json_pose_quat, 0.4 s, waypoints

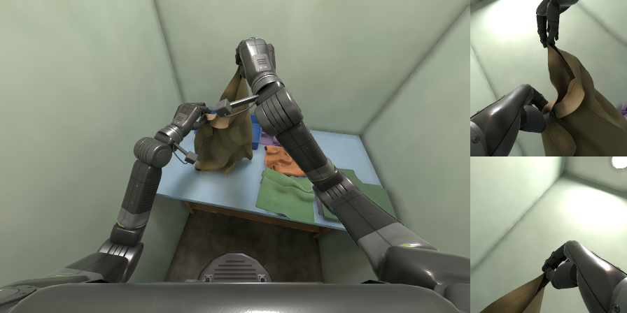R 535 -14 502, 88 22 -42, 41 10 91, 0, tips 11 49 121, 21 52 124, 4 57 126, -12 50 122, -28 51 109. L 530 100 327, 72 -39 -57, -50 27 -82, 0, tips 16 -47 121, 17 -62 126, 3 -57 124, -13 -52 122, -27 -54 109. Base. Head 0 50. Camera 70 1 666, 64 0 -77, 0 -100 0
{"right": {"position": [0.535, -0.014, 0.502], "rotation": [0.331, 0.521, 0.663, 0.423], "gripper": 0.000, "thumb": [0.011, 0.049, 0.121], "index": [0.021, 0.052, 0.124], "middle": [0.004, 0.057, 0.126], "ring": [-0.012, 0.050, 0.122], "little": [-0.028, 0.051, 0.109]}, "left": {"position": [0.530, 0.100, 0.327], "rotation": [0.237, -0.454, 0.762, -0.396], "gripper": 0.000, "thumb": [0.016, -0.047, 0.121], "index": [0.017, -0.062, 0.126], "middle": [0.003, -0.057, 0.124], "ring": [-0.013, -0.052, 0.122], "little": [-0.027, -0.054, 0.109]}, "base": [0.000, 0.000, 0.000], "head": [0.002, 0.873]}

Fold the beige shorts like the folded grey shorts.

{"right": {"position": [0.535, -0.015, 0.502], "thumb": [0.019, 0.071, 0.109], "index": [0.019, 0.037, 0.117], "middle": [0.005, 0.046, 0.120], "little": [-0.028, 0.052, 0.109]}, "left": {"position": [0.531, 0.100, 0.328], "rotation": [0.234, -0.456, 0.763, -0.395], "thumb": [0.019, -0.069, 0.109], "index": [0.020, -0.039, 0.118], "middle": [0.005, -0.050, 0.121], "ring": [-0.013, -0.053, 0.122], "little": [-0.028, -0.054, 0.109]}, "head": [0.004, 0.873]}
